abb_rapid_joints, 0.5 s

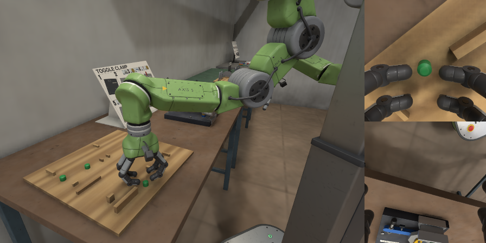R joints -5 -49 65 93 156 122 -8, 370 -97 111, 15 31 -94, -91 42 0, 126, tips 18 -74 147, 18 74 147, -18 74 147, -18 -74 147. L joints 82 -31 61 67 41 -120 -131, 127 532 20, 0 0 -100, -1 100 0, 26, tips 19 21 131, 18 -21 131, -18 -21 131, -18 21 131. Torso joints 796. Base. Camera -330 617 391, 84 -38 -39, -40 -91 1
T_ROB_R: MoveAbsJ [-4.9,-49.4,65.4,93.3,155.7,121.7,-8.1], vmax, fine, tool0;
T_ROB_R: g_MoveTo 126.1;
T_ROB_R: Set_thumb [18.4,-73.8,146.7];
T_ROB_R: Set_index [18.4,73.6,146.7];
T_ROB_R: Set_middle [-18.4,73.6,146.7];
T_ROB_R: Set_ring [-18.4,-73.7,146.7];
T_ROB_L: MoveAbsJ [82.0,-30.5,60.7,66.9,41.0,-120.3,-130.5], vmax, fine, tool0;
T_ROB_L: g_MoveTo 26.1;
T_ROB_L: Set_thumb [18.6,20.9,130.7];
T_ROB_L: Set_index [18.4,-21.3,130.7];
T_ROB_L: Set_middle [-18.4,-21.2,130.9];
T_ROB_L: Set_ring [-18.4,21.4,131.0];
Set_torso [795.9];
Set_base [0.0,0.0,0.0];

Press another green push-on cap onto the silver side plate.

T_ROB_L: MoveAbsJ [81.8,-30.7,60.6,67.1,40.8,-119.9,-130.5], vmax, fine, tool0;
T_ROB_L: g_MoveTo 26.0;
T_ROB_L: Set_index [18.4,-21.1,130.6];
T_ROB_L: Set_middle [-18.4,-21.3,130.8];
T_ROB_L: Set_ring [-18.4,21.5,130.9];
Set_base [-0.1,0.0,0.0];
